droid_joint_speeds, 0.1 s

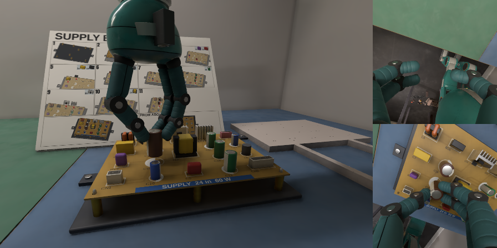R joints 123 47 -81 113 -81 84 -28, 414 -16 82, 1 0 -100, 50 -87 0, 12, tips 0 -15 145, 12 14 147, -12 16 147. L joints 85 131 -32 141 -49 88 -30, 272 326 202, 0 1 -100, 28 -96 -1, 43, tips 0 31 130, 12 -29 130, -12 -29 131. Torso joints 378. Base. Head -11 15. Camera 186 -18 150, 95 -19 -26, -19 -98 0

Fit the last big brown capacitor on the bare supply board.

[-0.02, 0.00, -0.01, 0.00, -0.02, -0.01, 0.00, 1.00, 0.000, 0.000, 0.000, 0.000, 0.000, 0.000, 0.000, 0.000, 0.000, 0.00, 0.00, 0.00, 0.00, 0.00, 0.00, 0.00, 0.66, 0.000, 0.000, 0.000, 0.000, 0.000, 0.000, 0.000, 0.000, 0.000, 0.000, 0.000, 0.000, 0.00, 0.00, 0.00]
